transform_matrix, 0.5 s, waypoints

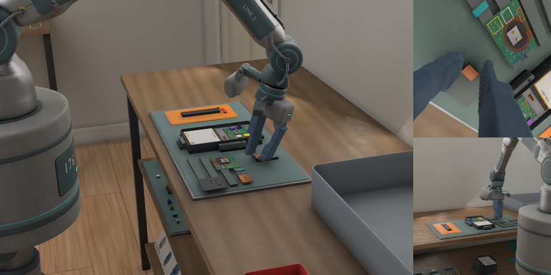R 570 152 37, -29 2 -96, -76 60 25, 27. Base. Camera 574 -1356 706, -7 92 -39, 100 6 -4
matrix: -0.581 -0.760 -0.292 0.570 -0.798 0.602 0.024 0.152 0.158 0.247 -0.956 0.037; gripper: 0.027
base: 0.000 0.000 0.000

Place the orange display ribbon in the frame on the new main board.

matrix: -0.583 -0.758 -0.292 0.572 -0.797 0.603 0.024 0.150 0.158 0.247 -0.956 0.032
